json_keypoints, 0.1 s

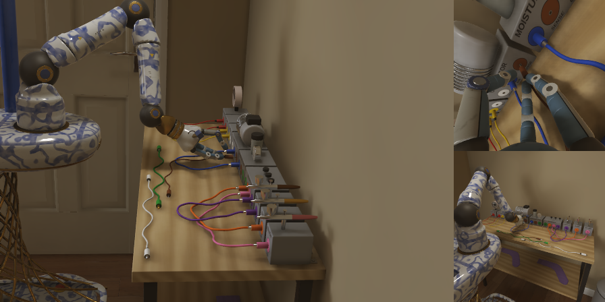R 613 19 40, 85 5 -52, -52 -2 -85, 15, tips 0 -32 146, 6 -2 150, -8 -2 150. Base. Camera 421 -1585 660, 13 93 -35, 99 -11 6
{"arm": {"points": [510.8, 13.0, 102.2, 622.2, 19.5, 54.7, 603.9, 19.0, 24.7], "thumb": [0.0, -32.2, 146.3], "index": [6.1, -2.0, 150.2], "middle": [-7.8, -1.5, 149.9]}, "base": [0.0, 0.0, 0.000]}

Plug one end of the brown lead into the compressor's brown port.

{"arm": {"points": [513.1, 12.7, 101.4, 621.3, 18.9, 48.8, 610.9, 18.5, 31.3], "thumb": [0.0, -32.3, 146.3], "index": [-1.8, -2.9, 147.1], "middle": [1.2, -4.1, 145.6]}}
